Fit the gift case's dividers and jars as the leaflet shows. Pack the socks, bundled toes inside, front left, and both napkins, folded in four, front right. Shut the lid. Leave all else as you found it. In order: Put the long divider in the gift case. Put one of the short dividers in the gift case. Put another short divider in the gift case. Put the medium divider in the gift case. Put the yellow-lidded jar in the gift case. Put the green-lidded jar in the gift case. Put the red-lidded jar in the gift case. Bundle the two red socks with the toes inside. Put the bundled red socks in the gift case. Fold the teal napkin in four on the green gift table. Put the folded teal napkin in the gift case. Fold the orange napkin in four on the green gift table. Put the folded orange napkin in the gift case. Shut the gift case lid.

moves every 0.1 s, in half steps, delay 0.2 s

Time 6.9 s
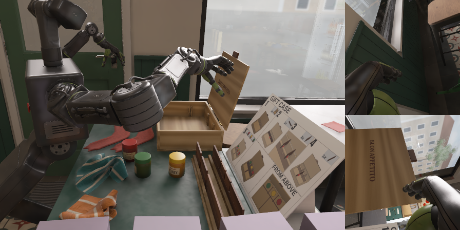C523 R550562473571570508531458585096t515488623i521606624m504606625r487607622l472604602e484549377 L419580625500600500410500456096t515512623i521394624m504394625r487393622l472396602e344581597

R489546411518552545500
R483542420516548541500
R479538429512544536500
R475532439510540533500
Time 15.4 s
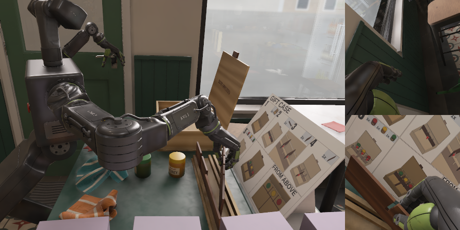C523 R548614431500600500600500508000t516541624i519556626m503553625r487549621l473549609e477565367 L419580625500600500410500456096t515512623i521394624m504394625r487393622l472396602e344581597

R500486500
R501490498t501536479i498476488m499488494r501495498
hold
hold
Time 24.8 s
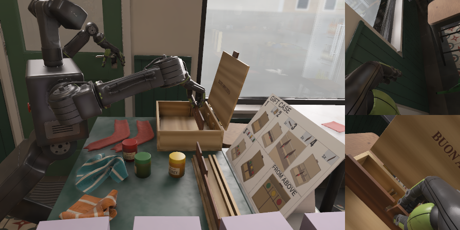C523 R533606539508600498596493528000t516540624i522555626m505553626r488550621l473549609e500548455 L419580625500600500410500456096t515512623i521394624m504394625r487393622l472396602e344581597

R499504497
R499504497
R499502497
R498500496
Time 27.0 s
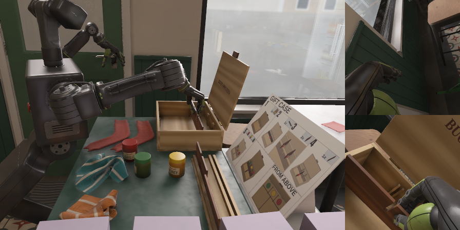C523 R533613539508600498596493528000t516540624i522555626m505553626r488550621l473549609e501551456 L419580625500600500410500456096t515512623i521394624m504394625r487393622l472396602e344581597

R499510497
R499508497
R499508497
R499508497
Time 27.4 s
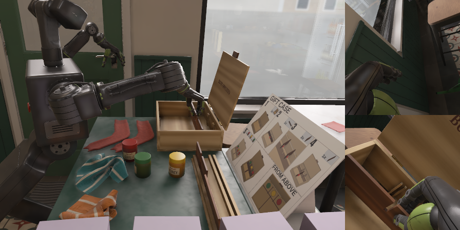C523 R533616539508600498596493528000t516540624i522555626m505553626r488550621l473549609e501553457 L419580625500600500410500456096t515512623i521394624m504394625r487393622l472396602e344581597

R499510497
R499510497
R499508497
R498506499
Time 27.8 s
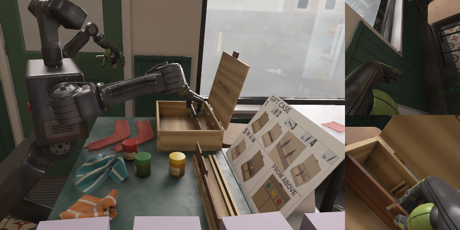C523 R533618539508600498596493528000t516540624i522555626m505553626r488550621l473549609e501554457 L419580625500600500410500456096t515512623i521394624m504394625r487393622l472396602e344581597

R498506499
R499508497
R501498498500500500500
R499498497
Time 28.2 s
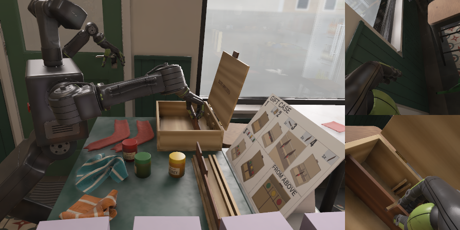C523 R533620539508600498596492528000t516540624i522555626m505553626r488550621l473549609e501555457 L419580625500600500410500456096t515512623i521394624m504394625r487393622l472396602e344581597

Ri497475486r501495497
hold
hold
hold
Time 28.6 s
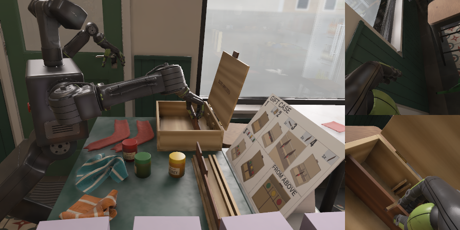C523 R533620539508600498596493527000t516539624i522555625m505553626r488550621l473549609e501555457 L419580625500600500410500456096t515512623i521394624m504394625r487393622l472396602e344581597

Rt499532484i497477489m500491495r500496498
Rt496515494i499489496m500496498r500498499
Rt500499500i500501500m500501500r500501500
Rt499497500i500502500m500502500r500503500l500503500
Rt499496500i500504500m500504500r500505500l500505500
Rt499488500i500513500m500513500r501511500l499517501
Rm500513500r500509500l499514501
Rt500493500i499506500r500510500
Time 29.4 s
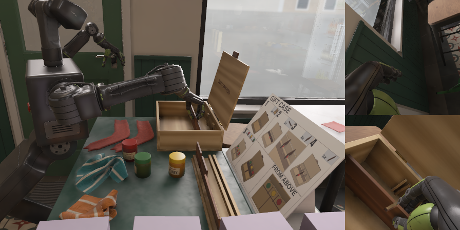C523 R533620539508600498596493528006t516536625i522558626m505555626r488553621l473551608e501555457 L419580625500600500410500456096t515512623i521394624m504394625r487393622l472396602e344581597

Rm499503500r499507501l501507500
hold
hold
Rr500501500
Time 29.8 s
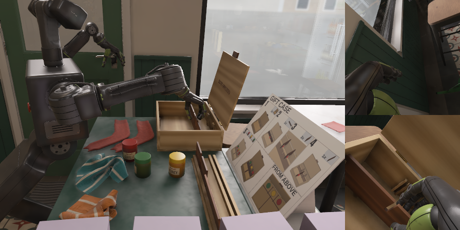C523 R533620539508600498596493528027t515526625i521568626m505568626r488565621l472566610e501555457 L419580625500600500410500456096t515512623i521394624m504394625r487393622l472396602e344581597

hold
hold
R498486499
R499474497
R499454494
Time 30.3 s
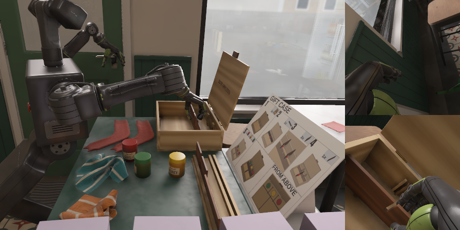C523 R533620539508600498596493528027t516526625i521568626m504568626r488568622l473570609e501555457 L419580625500600500410500456096t515512623i521394624m504394625r487393622l472396602e344581597

R498442492
R498436477499502502500
R499442461499506504500e500464467
R499454442503508507500e504466450
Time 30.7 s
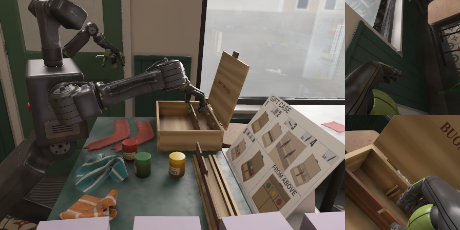C523 R532609538508600498596493528027t516526625i521568626m504568626r488568622l473570609e501551455 L419580625500600500410500456096t515512623i521394624m504394625r487393622l472396602e344581597

R498464427503510507500
R497470420502510508500
R497472420502510508500
R496480418501508506500
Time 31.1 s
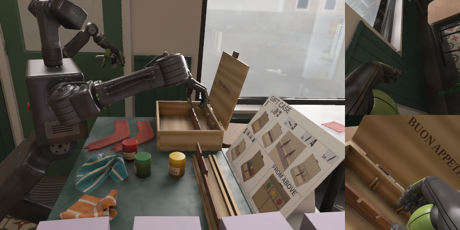C523 R532600524504600499598497521027t516526625i521568626m504568626r488568622l473570609e502544444 L419580625500600500410500456096t515512623i521394624m504394625r487393622l472396602e344581597

R496486418501506503500
R497490417501506503500e495492427
R497494417
R495496416500504500500
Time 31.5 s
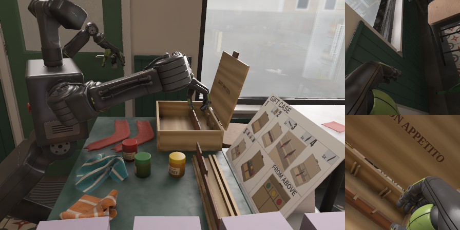C523 R531597509500600500599500516027t516526625i521568626m504568626r488568622l473570609e503542427 L419580625500600500410500456096t515512623i521394624m504394625r487393622l472396602e344581597

R495498416498504499500
R497496417500504500500
R495496416499504502500e478510424
R496498414499504502500e473510425
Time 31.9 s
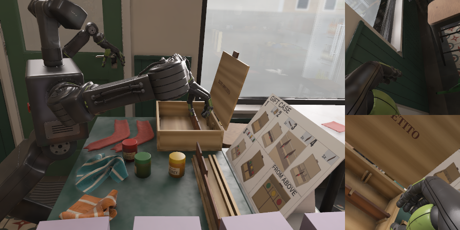C523 R531596489500600500599500512027t516526625i521568626m504568626r488568622l473570609e501543410 L419580625500600500410500456096t515512623i521394624m504394625r487393622l472396602e344581597

R497496417500504500500e470514425
R496498421
R497498431500502500500
R498498448
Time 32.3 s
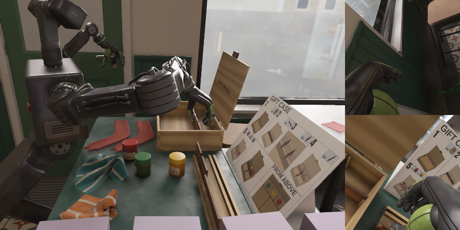C523 R530595473500600500600500510027t516526625i521568626m504568626r488568622l473570609e495546393 L419580625500600500410500456096t515512623i521394624m504394625r487393622l472396602e344581597

R499496468499502502500
R500498486
hold
hold
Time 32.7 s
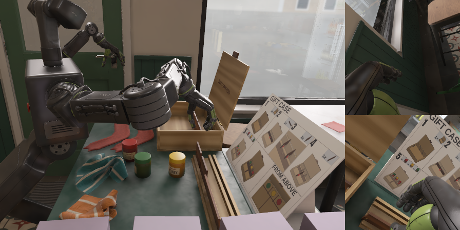C523 R529595461499600500600501508027t516526625i521568626m504568626r488568622l473570609e490550383 L419580625500600500410500456096t515512623i521394624m504394625r487393622l472396602e344581597

hold
hold
hold
R501500498
R501502498
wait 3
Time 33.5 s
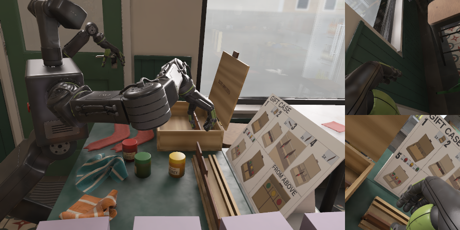C523 R530595461499600500600501508027t516526625i521568626m504568626r488568622l473570609e490550383 L419580625500600500410500456096t515512623i521394624m504394625r487393622l472396602e344581597

Ri500502500m500500499
Rt499492502i500511502m500506501r500495497l500499499
Rt499478502i501521502m500519502r501481485l503487495
Rt500468499i502530499m501530501r502472464l506473480
Rt500472496i502526496m502530498r502480455l506472462
Rr501494464l503486462
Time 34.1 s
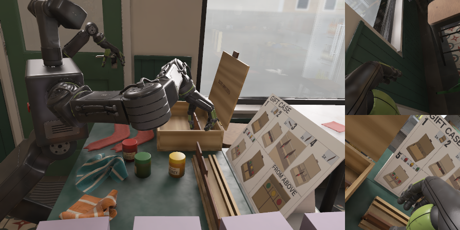C523 R530596461499600500600501508047t515516627i522580628m504576627r488559616l474565608e490550383 L419580625500600500410500456096t515512623i521394624m504394625r487393622l472396602e344581597

Rt500493498m501509498r500502483l500498477
Rl500500491
Rr500500498l501500498
Rl500500498
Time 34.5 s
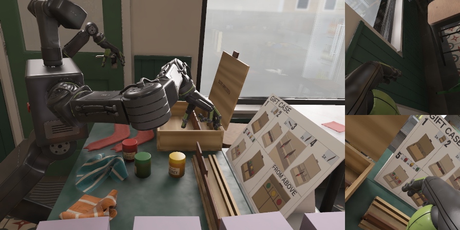C523 R530595461499600500600501508096t515489623i523606624m506605625r490540568l479539565e490550383 L419580625500600500410500456096t515512623i521394624m504394625r487393622l472396602e344581597

Rl500500498
hold
Rl500500498
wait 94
R501502498t500508501i500494501m500495500
R501504498t500516501i500483501m500487500
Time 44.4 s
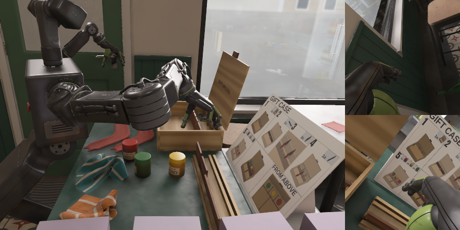C523 R530595461499600500600501508096t515488623i523606624m506606625r490540566l478539560e490550383 L419580625500600500410500456096t515512623i521394624m504394625r487393622l472396602e344581597

R501510498t500515501m500487500
R500516500t500512500i500487500m500487500
R500520500t500514500i500487500m500488500
R500520500t500514500i500487500m500488500
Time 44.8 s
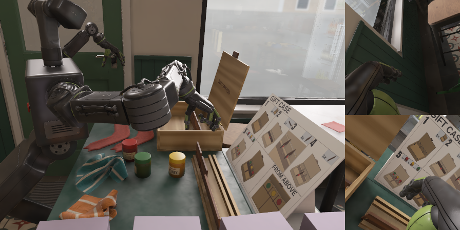C523 R530597461499600500600501508073t515503624i523590625m506593625r490540566l478539560e490551383 L419580625500600500410500456096t515512623i521394624m504394625r487393622l472396602e344581597

R501520498t500513500i500488500m500488500
R499522497t500510500i500488500m500488500
R499522497t500508500i500496500m500488500
R501520498t500502500i500496500m500495500
